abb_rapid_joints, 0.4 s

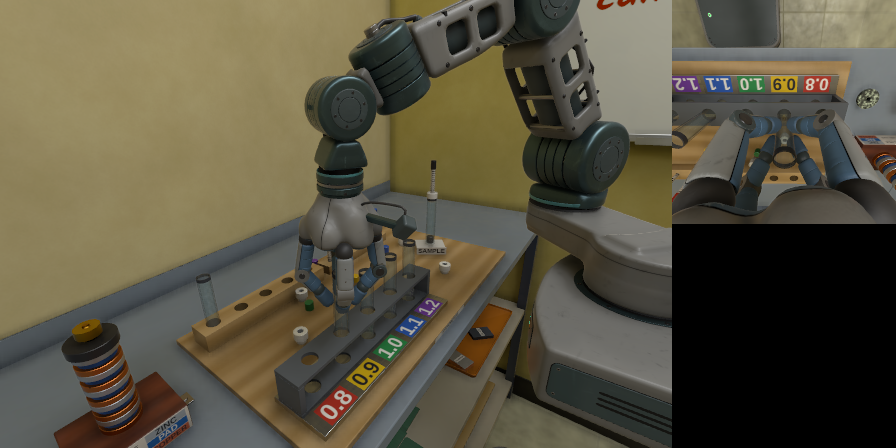R joints 44 -105 27 93 5 58 13, 402 245 147, 5 0 -100, 73 68 4, 18, tips 0 -18 157, 18 0 157, 0 19 157, -19 0 157. Torso joints 593. Base. Camera 131 575 424, 59 -72 -36, -78 -62 -6
MoveAbsJ [44.4,-105.2,27.3,93.0,5.1,58.2,13.5], vmax, fine, tool0;
g_MoveTo 18.0;
Set_thumb [0.0,-17.8,157.0];
Set_index [18.3,0.0,156.7];
Set_middle [0.0,19.2,156.8];
Set_ring [-18.8,0.0,156.6];
Set_torso [592.6];
Set_base [0.0,0.0,0.0];

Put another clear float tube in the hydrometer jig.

MoveAbsJ [44.5,-102.9,29.1,92.0,0.9,58.0,14.7], vmax, fine, tool0;
g_MoveTo 3.0;
Set_thumb [0.0,-7.7,151.9];
Set_index [2.3,1.0,148.7];
Set_middle [0.0,1.6,147.6];
Set_ring [-1.9,1.0,147.6];
Set_base [-0.1,0.0,0.0];
